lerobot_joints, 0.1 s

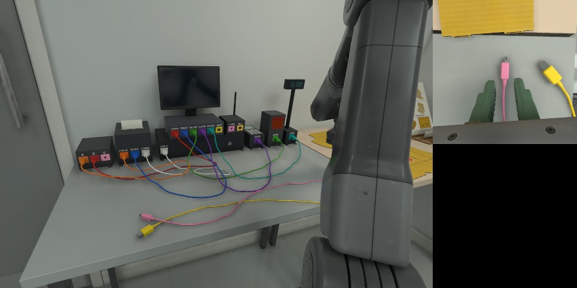R joints 35 35 89 -20 44 60, 436 -407 856, 5 -33 -94, -99 -14 -1, 22. Torso joints 330. Base. Camera -60 241 1195, 87 -31 -39, -32 -95 3
{"j1.pos": 35.3, "j2.pos": 34.9, "j3.pos": 89.2, "j4.pos": -20.5, "j5.pos": 43.6, "j6.pos": 60.1, "grip.pos": 20, "t1.pos": 329.6, "forward.pos": 0.0, "left.pos": 0.0, "turn_left.pos": 0.0}

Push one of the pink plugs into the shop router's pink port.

{"j1.pos": 35.2, "j2.pos": 35.4, "j3.pos": 88.9, "j4.pos": -21.0, "j5.pos": 43.8, "j6.pos": 61.1, "grip.pos": 20, "t1.pos": 329.5, "forward.pos": 0.0, "left.pos": 0.0, "turn_left.pos": 0.0}
